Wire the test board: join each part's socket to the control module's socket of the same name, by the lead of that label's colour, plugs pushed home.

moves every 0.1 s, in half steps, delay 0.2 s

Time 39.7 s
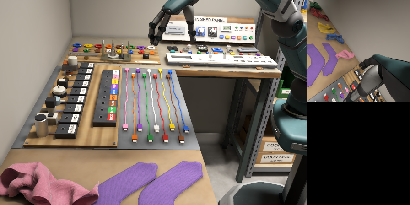C529 R519564451500600499408500461096t515488623i521606624m504606625e614559496

hold
R500496500
R500486500e500486500
R500474500e503470501
R501460502e500460500
R501452502e493464498
R500450500e490468495
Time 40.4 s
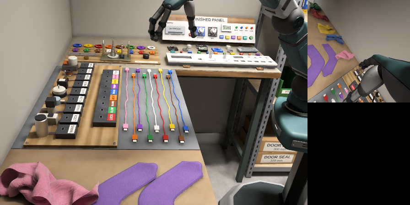C529 R519560451500600499408500461096t515488623i521606624m504606625e614556496

R500454500e492466496
R500458500e497460499
R500458500e500458500
R500458500e500458500
R500460500e500458500
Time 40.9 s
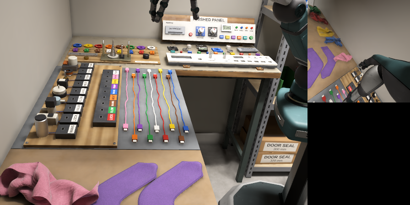C529 R519546452500600499408500461096t515488623i521606624m504606625e612544496

R500460500e500458500
R500458500e503456501
R500456500e500458500
R500456500e500458500
R500458500e500458500
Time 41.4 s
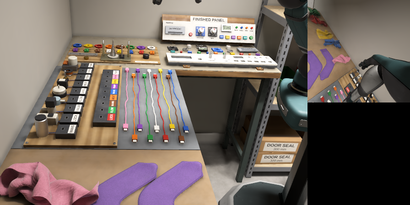C529 R519536451500600499408500461096t515488623i521606624m504606625e612535496

R501460502e503454503
R501468502e513448506
R500480500e513456506
hold
hold
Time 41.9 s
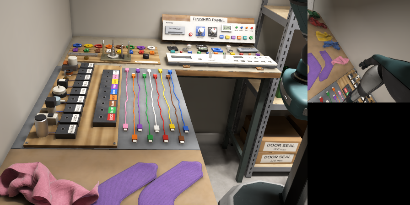C529 R519526452500600499408500461096t515488623i521606624m504606625e614520496

hold
R501498502
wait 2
Ri499500500m500490500
Ri497500500m500466493
Ri495500500m501445471
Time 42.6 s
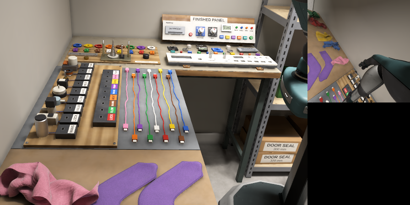C529 R519526452500600499408500461096t515488623i521606624m504606625e614520496

Ri495500500m502452457
Rm502474462
Rm501493480
Rm500498493
Rm500500495
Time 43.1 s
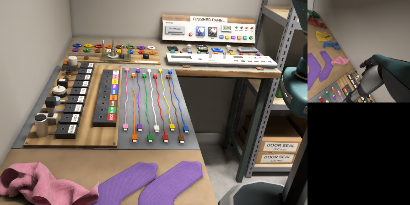C529 R519526452500600499408500461072t515488623i515605624m506545585e614520496

hold
hold
R491510510496510495500t500507502i500488502
R479524523492522490500t500512502i500483502
R465540538488534485500t500511501i500485501
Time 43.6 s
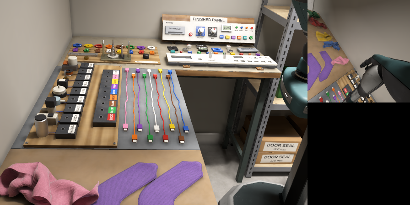C529 R519526452500600499408500461072t515488623i515605624m506544575e614520496

R458550547485542482500t500511500i500489500
R454554555482548481500t500509500i500489500
R456556559483548483500t500510500i500489500
R458554560483548483500t500510500i500489500
R460554564485548482500t500509500i500488500
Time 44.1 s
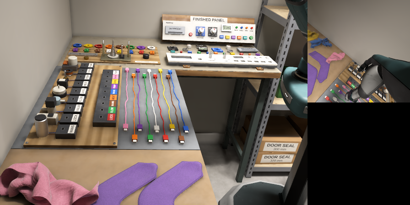C529 R509538462513598483401512497042t515505625i515581626m506544575e607524500

R458556566486550484500t500509500i500494500
R461556568484550485500t500509500i500495500
R466556570486550484500t500510500
R469554571486550486500t500504499i500492499
R470558575486550486500t501517495i502480494m500500497
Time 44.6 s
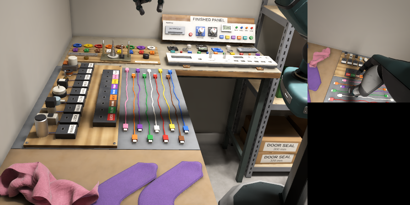C529 R499553478515591462412530538022t515520625i515569626m506544574e599530506

R473556576487550488500t500503500i500501500m500499500
R475556577487552488500i499507501m500500501
R478556579489552487500
R481558582489550487500
R484558583489550487500
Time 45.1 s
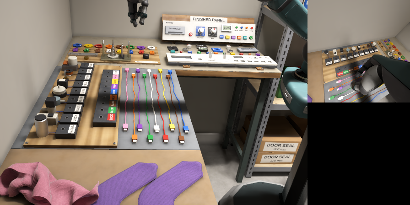C529 R492566495505585447439545566010t515528624i516563625m506543574e595534512

R488558583489552487500
R491558580491550488500
R494548570492544490500
R497538556495534493500
R500520530497518497500
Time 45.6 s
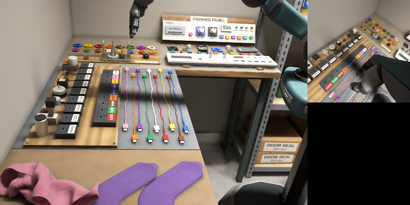C529 R487582516488580441481557580014t515526625i515567625m506544575e590541520

hold
R501500502
hold
hold
hold
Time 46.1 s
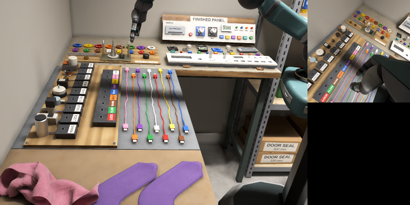C529 R486587523481579441496559581014t515526625i515567625m506544575e589543523

R503502473502490499500
R506504442501480497500
R516506409503468497500
R523508387503458497500
R530510378503454497500
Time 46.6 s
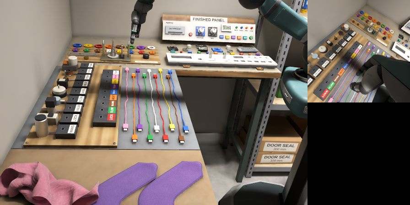C529 R488588515488579440489559580014t515526625i515567625m506544575e590541518

R536512378505454496500
R542510378505452496500
R548510380503452497500
R553510383503452497500
R560510386505450496500
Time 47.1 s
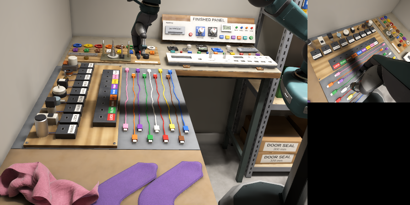C529 R497590486513581443461557572014t515526625i515567625m506544575e593537508

R566512389505450496500
R570512393503450497500
R575512398503450497500
R582512399503448497500
R586512404503448497500
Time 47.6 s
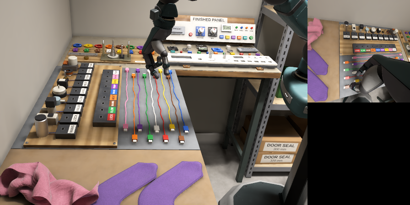C529 R516594454541582461431556546014t515526625i515567625m506544575e601532493

R592512409503448497500
R597512415503448497500
R601512420503446497500
R605512425503444497500
R609512430503444497500
